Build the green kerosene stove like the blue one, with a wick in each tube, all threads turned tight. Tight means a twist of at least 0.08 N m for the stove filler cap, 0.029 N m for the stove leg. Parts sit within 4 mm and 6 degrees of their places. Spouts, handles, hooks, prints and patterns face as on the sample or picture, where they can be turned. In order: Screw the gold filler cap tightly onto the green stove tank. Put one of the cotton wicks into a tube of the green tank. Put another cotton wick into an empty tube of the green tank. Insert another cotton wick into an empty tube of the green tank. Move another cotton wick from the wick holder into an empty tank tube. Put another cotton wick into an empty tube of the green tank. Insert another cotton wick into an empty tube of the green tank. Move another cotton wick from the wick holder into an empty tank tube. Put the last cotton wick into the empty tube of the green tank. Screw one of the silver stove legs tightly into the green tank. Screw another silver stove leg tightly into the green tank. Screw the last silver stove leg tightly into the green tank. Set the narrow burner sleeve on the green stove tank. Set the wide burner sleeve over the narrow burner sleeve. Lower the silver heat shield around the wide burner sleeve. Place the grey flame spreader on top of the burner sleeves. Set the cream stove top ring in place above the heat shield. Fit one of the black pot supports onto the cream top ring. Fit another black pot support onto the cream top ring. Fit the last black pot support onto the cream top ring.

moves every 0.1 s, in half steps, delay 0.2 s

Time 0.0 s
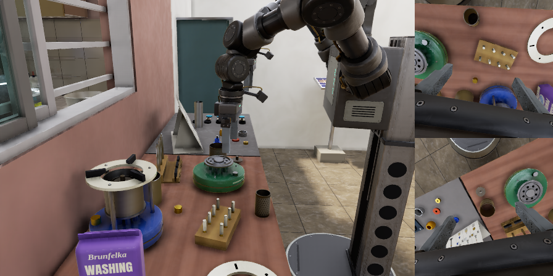C519 R541554565500600500474500403110e591456602 L515576454500600500474500403110e560481419

hold
R500494511500508500500
R499484527500518500500
R495480556500534500500
R494484585500548500500
R493490604500558500500
R494496608500560500500e506512585
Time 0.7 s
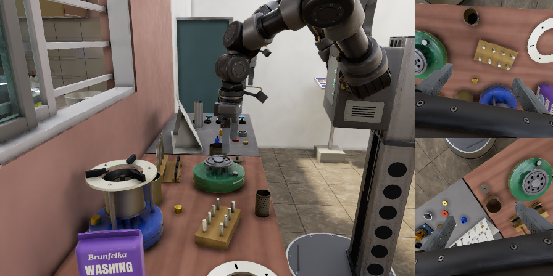C519 R540551573500600500457500410110e592455606 L515576454500600500474500403110e560481419

R494504595500552500500e498522584
R497512575500542500500e492526571
R497516550502528501500e492520546
R498518523502512501500
R500512506
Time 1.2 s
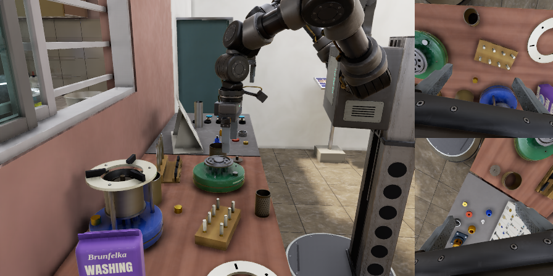C519 R539551597500600499421500438110e593459627 L515576454500600500474500403110e560481419

hold
hold
hold
hold
R500500500 L501498498
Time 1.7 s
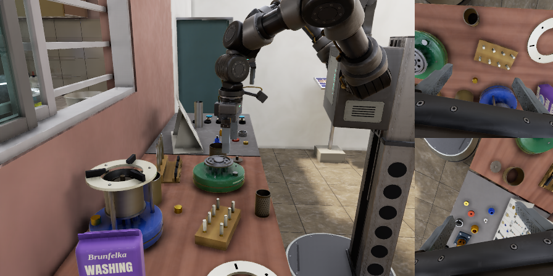C519 R539553598500600500420500440110e592461630 L515576454500600500474500403110e560481419

L500496494
L501496485499502502500
L501494479501504503500
L503490473501504503500
L506490466501504503500e526498480
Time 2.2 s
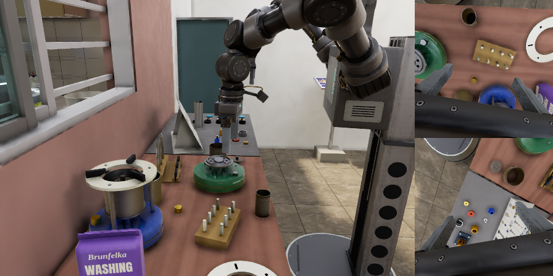C519 R539554599500600500420500440110e592461630 L515575452499600500473499404110e561481418

L506490460503504503500e532498475
L507490456503506503500e536502470
L508490452502508505500e539504467
L513492450502510505500e542508464
L515496450505510504500e543514462
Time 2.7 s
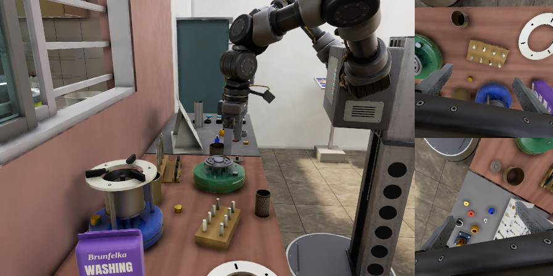C519 R539554599500600500420500440110e592461630 L516573442496600502469501405110e569481411

L518500449507512505500e546520461
L522504450507514505500e546524461
L525510454509516505500e546530461
L525516460509518503500e544538460
L525522466511522504500e541544461
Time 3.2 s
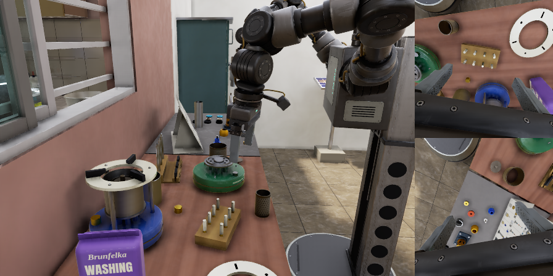C519 R539553598500600500420500440110e592461630 L521573429493599509458505409110e581486401

L524528474513526507500e539550463
L522534485513528507500e533556465
L521540495514530507500e526564469
L517544506516534508500e520568473
L513546517516538510500e512574477
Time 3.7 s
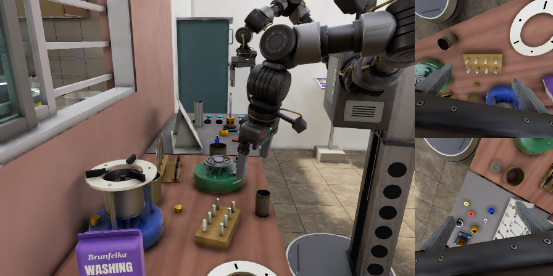C519 R539553598500600500420500440110e592461630 L527580422491597522438512422110e591498391

L509546529516542510500e502574482
L503544539517546512500e494570487
L499542551516550514500e483568494
L494538559516552516500e473566499
L489534566515554518500e461564508
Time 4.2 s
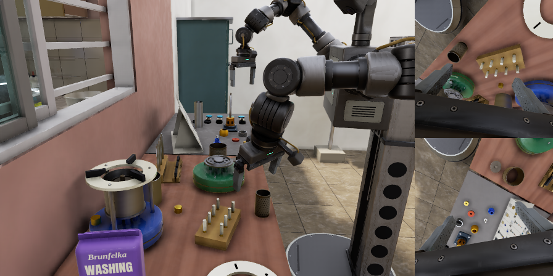C519 R539553598500600500420500440110e592461630 L530592429494591540413515453110e594517385

L486526571514556520500e459560513
Re500500500 L485520573514558522500e452548517
L484514575511560523500e445538523
L480508580510564527500e435530528
L479506577505564527500e431518533
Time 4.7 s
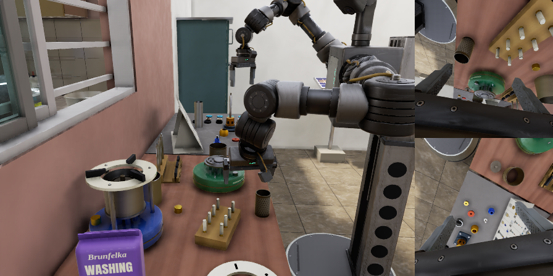C519 R539554598500600500420500440110e592461630 L527599446502585552400502501110e584532387

L481506567503560527500e437506533
L480504563501562528500e438496538
L481502553496562528500e435488539
L480502546493560527500e439476542
L480502538491558526500e443470541
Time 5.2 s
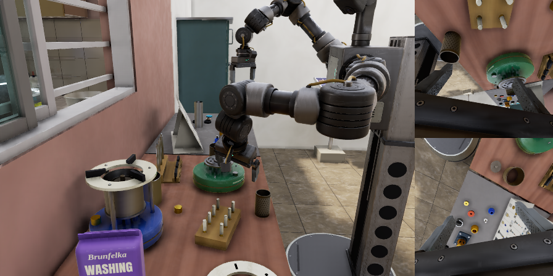C519 R539553598500600500420500440110e592461630 L521601464512585551420478556110e567536396

L480498527489556526500e450464540
L479496518487554525500e456456542
L478496509485552524500e461456539
L476490502484548522500e466456537
L476488496483544519500e474452533
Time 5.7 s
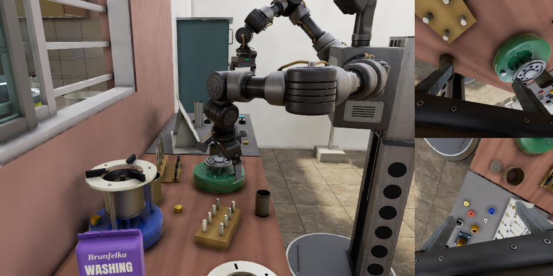C519 R539553598500600500420500440110e592461630 L516601472514593535466471589110e553528407

L476484489483542517500e477448534
L477482486482538515500e484448528
L478478484482534515500e486454527
L479480482485528514500e492458523
L481480483486524510500e496460518
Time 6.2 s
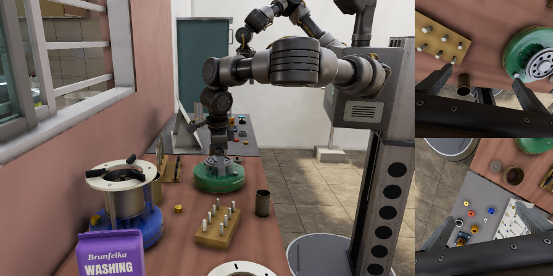C519 R539553599500600500420500440110e593461630 L509597470508598516506484598110e546515416

L483482483487522508500e495464520
L486484485489518507500e497472516
L488486485492514506500e498480512
L491488488492510504500e499484508
L494492492495506502500e500490506
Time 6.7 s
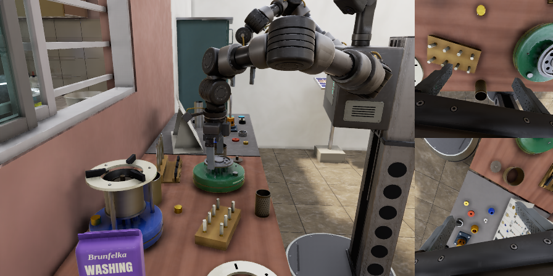C519 R539553599500600500420500440110e592461630 L505592465502600503527496596110e544506421

hold
hold
hold
L485512501499500502460
L465526503499500502460
L447552505500500500460
